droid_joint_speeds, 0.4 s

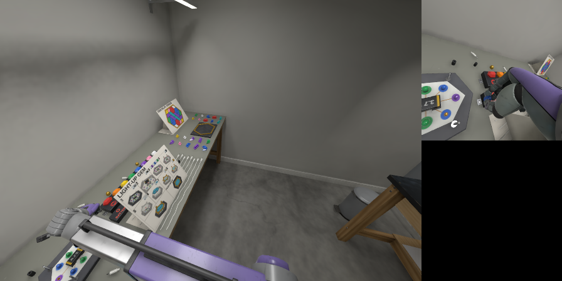R joints -61 91 178 -28 -65 50, 471 626 1014, 1 0 -100, 96 29 1, 5, tips 15 36 122, 24 57 121, 6 56 122, -8 29 65, -17 31 57. Torso joints 706. Base. Camera 41 155 1703, 80 -17 -57, -21 -98 0

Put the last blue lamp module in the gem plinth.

[-0.19, -0.24, 0.022, -0.12, 0.11, 0.30, 1.00, 0.000, 0.000, 0.000, 0.000, 0.000, 0.000, 0.000, 0.000, 0.000, 0.000, 0.000, 0.000, 0.000, 0.000, 0.000, 0.000, 0.000, 0.000, 0.000]
